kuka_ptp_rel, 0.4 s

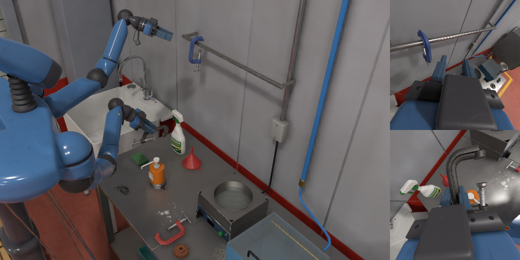R joints -51 48 69 -46 -100 78, 601 172 351, 65 -32 -69, -61 -77 -21, 21. L joints 20 86 56 55 -91 -27, 791 278 756, 69 -63 -37, -64 -76 11, 40. Torso joints 761. Camera -171 -1164 1437, 50 64 -58, 79 -61 1

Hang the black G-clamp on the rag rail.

R: PTP_REL {A1 1.72, A2 -6.97, A3 13.96, A4 -4.66, A5 11.86, A6 -9.75}
R: GRIP(0.2)
L: PTP_REL {A1 0.85, A2 -8.12, A3 10.81, A4 10.41, A5 -4.01, A6 -0.30}
